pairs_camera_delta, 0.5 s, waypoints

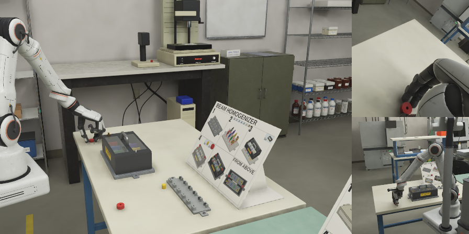R -432 109 1751, 1 96 29, 89 -14 44, 21, tips 21 42 177, 34 85 179, 9 85 178, -14 57 94, -30 55 84. Camera 625, 0 -96 -29

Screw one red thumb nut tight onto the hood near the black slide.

position x=+1 y=+2 z=+0 rotation rx=+0.0 ry=+0.2 rz=-0.3 grip=-18 thumb thumb_x=+2 thumb_y=+16 thumb_z=-4 index index_x=-1 index_y=-7 index_z=-2 middle middle_x=-1 middle_y=-6 middle_z=-2 ring ring_x=+0 ring_y=+0 ring_z=-4 little little_x=+1 little_y=+0 little_z=-4
